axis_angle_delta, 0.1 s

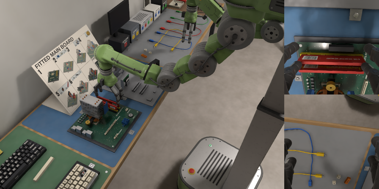R 478 -237 160, 0 0 -100, -34 94 0, 126, tips 18 -74 147, 18 74 147, -18 74 147, -18 -74 147. L 566 364 56, 0 3 -100, -98 -20 -1, 106, tips 18 61 147, 18 -61 146, -18 -62 147, -18 63 147. Base. Camera -148 957 930, 46 -56 -69, -78 -63 -2

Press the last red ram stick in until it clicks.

right position: 0.1 0.1 0.0; rotation: -0.23 0.97 0.05 0.1
left position: 0.0 0.0 0.1; rotation: -0.48 -0.68 -0.56 0.5; gripper: 10.6; index: 0.0 0.0 0.0; middle: 0.0 0.2 0.0; ring: 0.0 -1.2 0.2
base: 0.0 0.0 0.0
